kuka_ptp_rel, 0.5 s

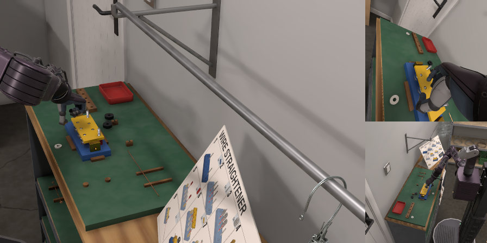R joints 85 75 -119 140 31 -42 52, 347 -166 98, 0 1 -100, 80 59 1, 19, tips 14 17 91, 14 61 91, 5 37 63, -8 34 55, -18 33 50. Torso joints 674. Base. Camera -47 -1505 841, 44 76 -47, 87 -48 3

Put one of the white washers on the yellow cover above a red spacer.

PTP_REL {A1 -1.28, A2 0.48, A3 -4.07, A4 -5.97, A5 19.67, A6 13.48, A7 -39.05}
GRIP(17.9)
SET_thumb({thumb_x -0.2, thumb_y 0.3, thumb_z -0.8})
SET_index({index_x -0.4, index_y -0.5, index_z -0.5})
SET_middle({middle_x 0.2, middle_y -0.3, middle_z 0.6})
SET_torso({t1 -0.9})
